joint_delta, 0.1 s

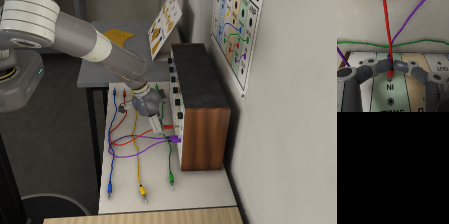R joints 53 63 61 126 -119 45 -25, 578 35 91, 37 11 -92, -10 99 8, 1, tips 0 -14 159, 30 124 157, 0 10 161, -30 124 157. Torso joints 839. Camera 563 -949 835, 3 82 -57, 100 -2 3

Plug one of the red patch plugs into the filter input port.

R494501499488512498489499t500503498i500496503m500494497r500498503
